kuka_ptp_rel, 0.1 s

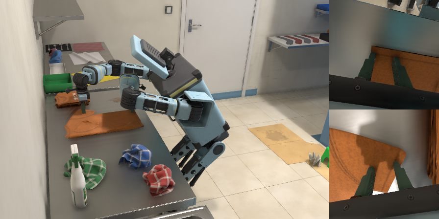R joints 126 32 -91 77 93 -93 44, 609 -210 917, 0 -1 -100, 1 -100 1, 38. L joints 132 -12 -90 97 -79 86 -72, 317 -145 919, 0 0 -100, 0 100 0, 34. Torso joints 349. Base. Camera 715 1669 1887, -29 -84 -46, -95 31 3

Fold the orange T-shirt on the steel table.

R: PTP_REL {A1 -0.15, A2 0.00, A3 -0.03, A4 0.02, A5 -0.10, A6 0.13, A7 0.01}
L: PTP_REL {A1 -0.08, A2 0.11, A3 -0.10, A4 0.27, A5 -0.09, A6 -0.10, A7 0.14}
